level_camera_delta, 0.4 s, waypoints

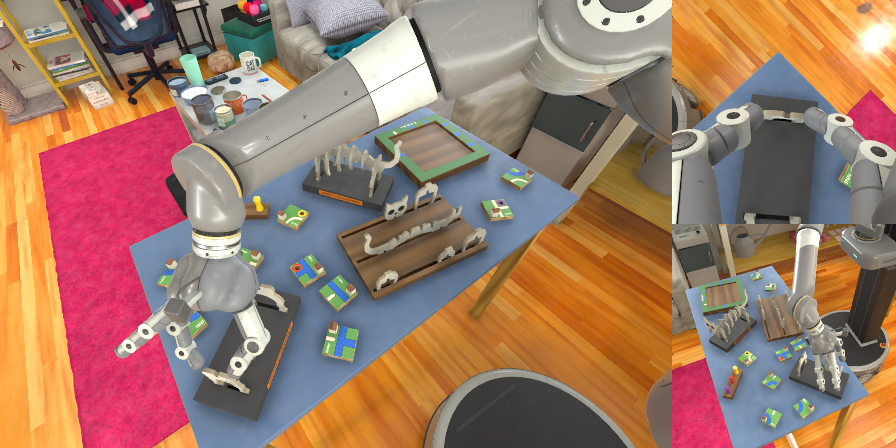R -198 488 146, -15 82 -56, -98 -4 20, 38, tips 0 -32 176, 30 124 158, 0 30 178, -30 124 158. Camera 638, -3 77 63, 100 4 0

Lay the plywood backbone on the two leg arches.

R535488532500466500477t500509500i500501499m500489500r500501499
